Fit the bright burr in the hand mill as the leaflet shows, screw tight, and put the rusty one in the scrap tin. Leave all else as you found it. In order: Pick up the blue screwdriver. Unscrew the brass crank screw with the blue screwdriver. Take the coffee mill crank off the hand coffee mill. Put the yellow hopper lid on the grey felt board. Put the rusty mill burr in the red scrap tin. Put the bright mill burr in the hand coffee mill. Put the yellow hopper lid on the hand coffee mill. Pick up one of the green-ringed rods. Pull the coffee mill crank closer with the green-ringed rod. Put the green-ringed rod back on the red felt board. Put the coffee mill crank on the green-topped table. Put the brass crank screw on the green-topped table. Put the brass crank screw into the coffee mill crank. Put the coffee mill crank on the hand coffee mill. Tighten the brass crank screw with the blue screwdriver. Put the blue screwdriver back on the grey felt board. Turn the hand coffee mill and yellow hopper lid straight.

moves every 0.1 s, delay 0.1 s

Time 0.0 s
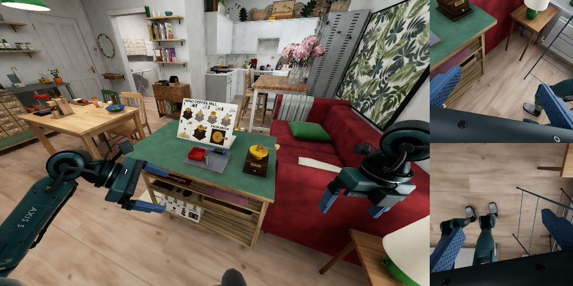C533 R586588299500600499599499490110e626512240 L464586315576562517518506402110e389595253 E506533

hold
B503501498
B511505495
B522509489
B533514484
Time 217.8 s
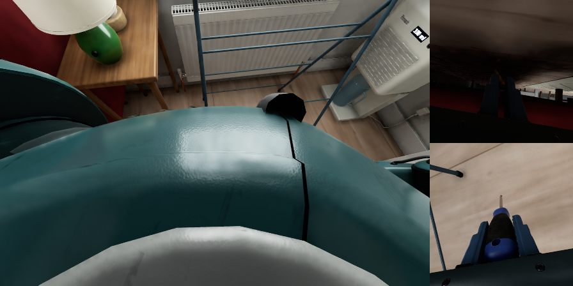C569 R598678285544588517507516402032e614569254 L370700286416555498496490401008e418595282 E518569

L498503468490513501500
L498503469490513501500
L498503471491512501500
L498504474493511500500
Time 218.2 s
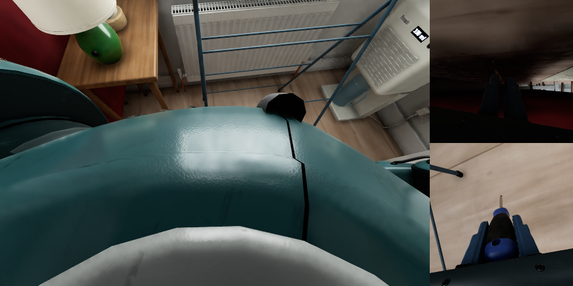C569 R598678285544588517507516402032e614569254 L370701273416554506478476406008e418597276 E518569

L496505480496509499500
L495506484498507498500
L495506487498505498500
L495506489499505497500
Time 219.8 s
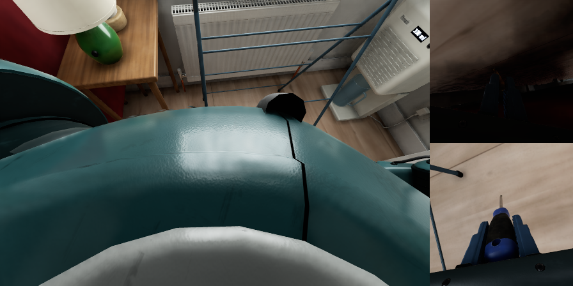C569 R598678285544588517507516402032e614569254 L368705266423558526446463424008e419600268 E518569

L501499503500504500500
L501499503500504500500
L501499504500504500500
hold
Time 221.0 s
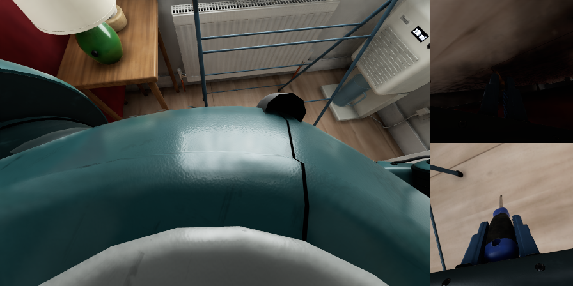C569 R598678285544588517507516402032e614569254 L369704267426560532440464428008e417599270 E518569

L504496497500501499500
L503496500497503500500
L503496503495505501500
L503496505494506502500
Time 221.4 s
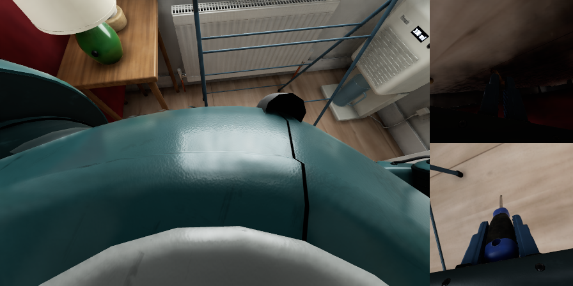C569 R598678285544588517507516402032e614569254 L371702266428562533437464431008e415597273 E518569

L503496506493506503500
L502495506492507504500
L502494506491508505500
L501493505489509505500
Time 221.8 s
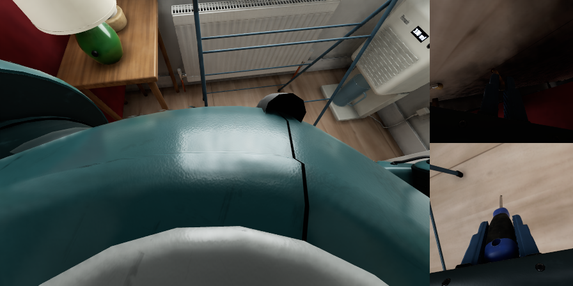C569 R598678285544588517507516402032e614569254 L372700268429562533433454442008e415596277 E518569

L501493506488508505500
L501492506488508506500
L504493508490507504500
L505493509492505502500e494491513
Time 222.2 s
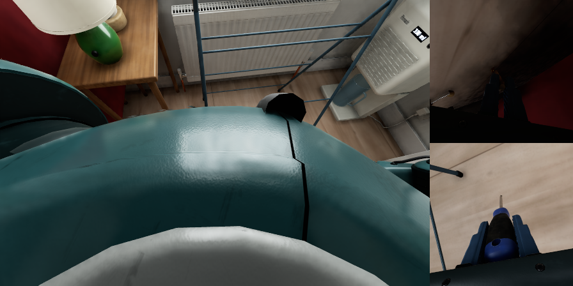C569 R598678285544588517507516402032e614569254 L372697271428562531431440459008e414593283 E518569

L506492511494503501500e490489512
L506493511495502500500e491489511
L505494510496501500500
L504496506497501500500
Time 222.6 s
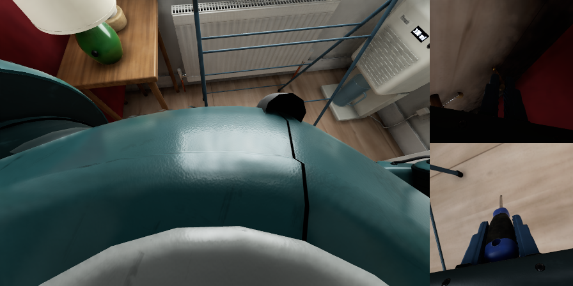C569 R598678285544588517507516402032e614569254 L375694275429564529430436468008e411589288 E518569

L502497504
hold
L500500501
hold
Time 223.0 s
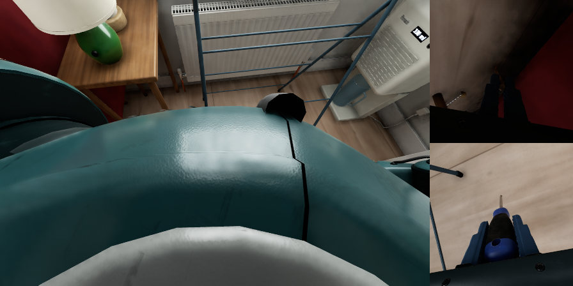C569 R598678284544588517507516402032e614569254 L375693277429564528430435470008e410588289 E518569

hold
hold
L503501502502497500500
L507503504504494499500
L512505507507491499500
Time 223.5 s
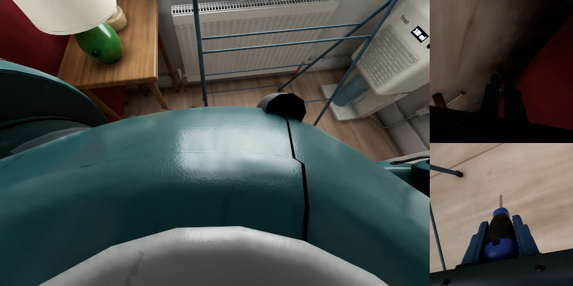C569 R598678284544588517507516402032e614569254 L376693277428564527431436467008e411588289 E518569

L514507510509489498500
L515508512509487498500
L515508513510487498500
L516509514510487498500
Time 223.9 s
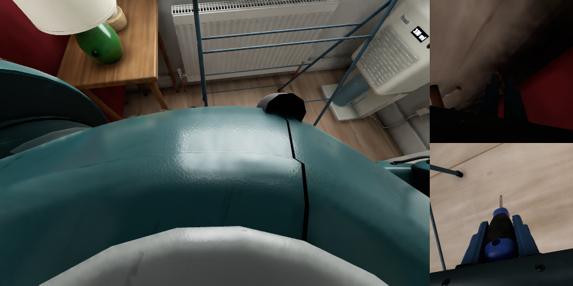C569 R598678285544588517507516402032e614569254 L382696282425563523436443448008e414590289 E518569

L514508515510487498500
L513507516510486497500
L512505517510486498500
L511505518511487498500
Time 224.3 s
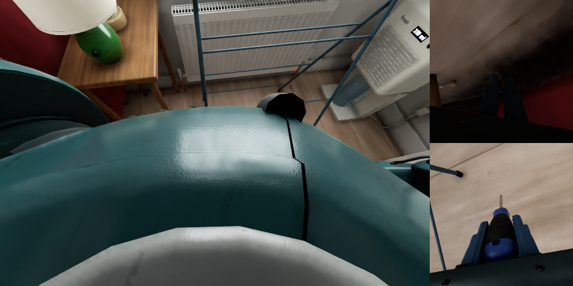C569 R598678285544588517507516402032e614569254 L388699288424562517447455428008e418592289 E518569

L511504519511487498500
L509503519510487498500
L509503520510487498500
L507502520510487498500
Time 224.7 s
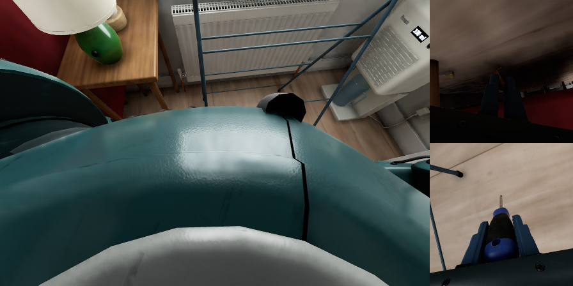C569 R598678285544588517507516402032e614569254 L392701296422562511462468413008e422593290 E518569

L506501520510486498500
L505500521510486497500
L505499521510487497500
L503498521510487498500
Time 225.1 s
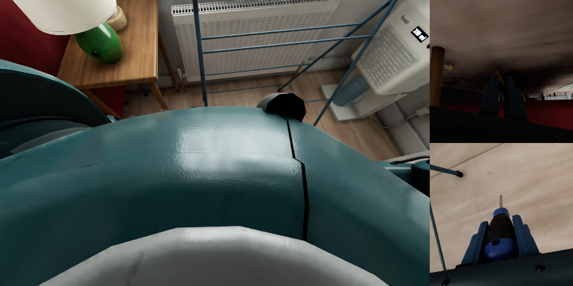C569 R598678285544588517507516402032e614569254 L394701305423564505480483404008e424593292 E518569

L502498521510487498500
L500497521511487498500
L499496521510487498500
L499496519509487499500
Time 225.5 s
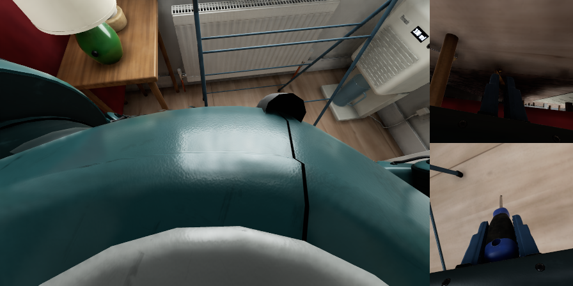C569 R598678285544588517507516402032e614569254 L395700313425566500498498400008e426592294 E518569

L498497516508488499500
L498498509506490499500
L499499503504492499500
L500499499503493499500
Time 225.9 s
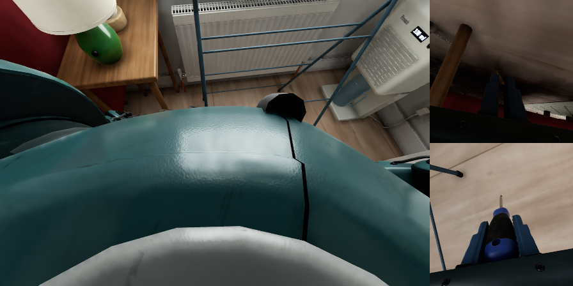C569 R598678285544588517507516402032e614569254 L394699319426567494515508401008e428592295 E518569

L500499497502494500500
L499499496500494500500
L500500495499495500500
L500499495498496500500
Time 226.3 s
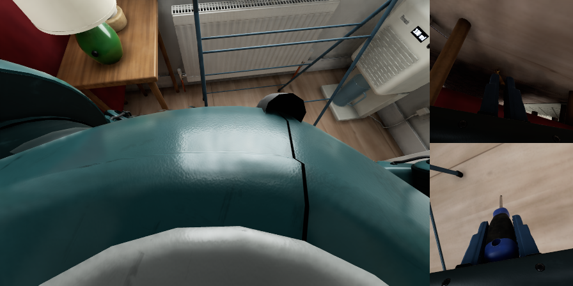C569 R598678285544588517507516402032e614569254 L394699318427568489524510404008e428592295 E518569

L501500495497497499500
L501500495496497499500
L501500495496498499500
L501500495496498499500
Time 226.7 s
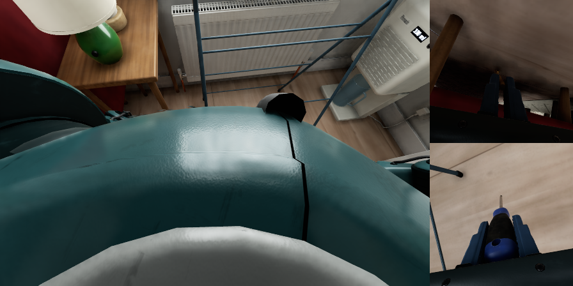C569 R598678285544588517507516402032e614569254 L394699316429568482529506404008e429592295 E518569

L501499495496498499500
L501499495496497499500
L501500495497497499500
L501500495497497499500
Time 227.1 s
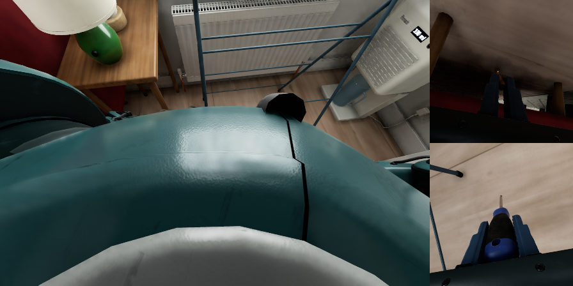C569 R598678285544588517507516402032e614569254 L395698314431568476532500405008e430593295 E518569

L501499495497497499500
L501499495497497499500
L501499496498497499500
L501500496499498499500
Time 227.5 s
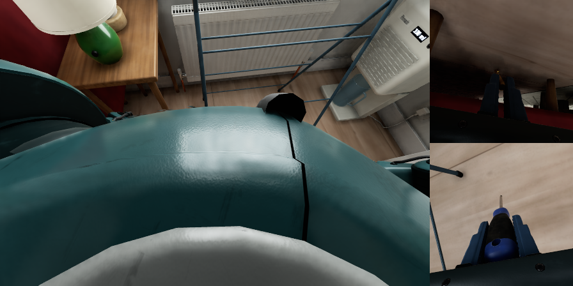C569 R598678285544588517507516402032e614569254 L395698311433568471536495407008e431593295 E518569

L501500497499498499500
hold
hold
hold
